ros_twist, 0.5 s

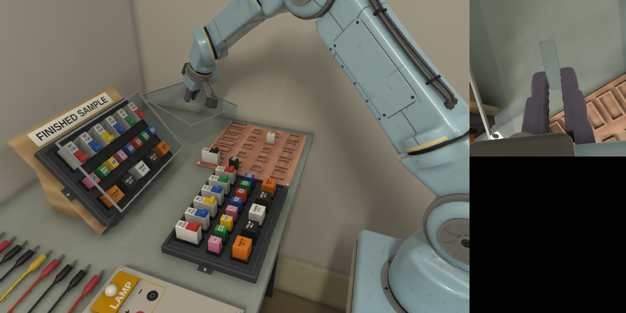R 686 -315 985, 47 -19 -86, -39 -92 0, 11. Base. Camera 264 403 1351, 30 -77 -57, -93 -37 1

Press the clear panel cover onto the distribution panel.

twist: {linear: {x: -0.202, y: 0.130, z: 0.048}, angular: {x: 0.01, y: 0.01, z: -0.44}}
gripper: {position: 0.007}
cmd_vel: {linear: {x: 0.000, y: 0.000}, angular: {z: 0.000}}
